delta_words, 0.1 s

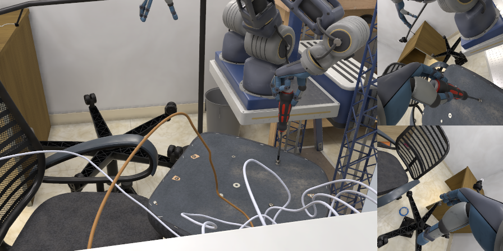R -89 337 1221, 0 100 0, -98 0 -18, 81, tips 13 -10 103, 18 89 104, 3 90 105, -11 90 102. L 242 432 856, -4 100 3, 75 5 -65, 21, tips 12 -20 104, 20 -52 105, 7 -55 105, -8 -36 47. Camera 1289, 0 51 86, 100 -1 0

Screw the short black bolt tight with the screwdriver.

R right 0 tipaway 0 L left 2 up 1 near 1 ccw 28 close 15t501478493i499503499m498517492r500500500
